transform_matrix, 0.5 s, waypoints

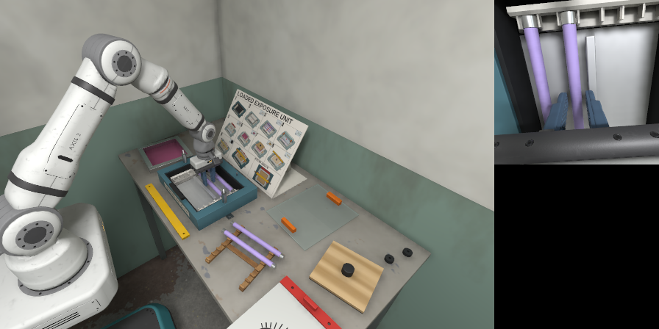R 556 181 39, 0 -1 -100, -99 -11 0, 25. Base. Camera 273 -589 735, 40 68 -61, 86 -52 -1
matrix: 0.114 -0.994 0.000 0.556 -0.994 -0.113 -0.008 0.181 0.008 0.001 -1.000 0.039; gripper: 0.025
base: 0.000 0.000 0.000

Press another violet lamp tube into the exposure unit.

matrix: 0.113 -0.994 0.005 0.553 -0.994 -0.113 -0.003 0.136 0.004 -0.005 -1.000 0.109; gripper: 0.029
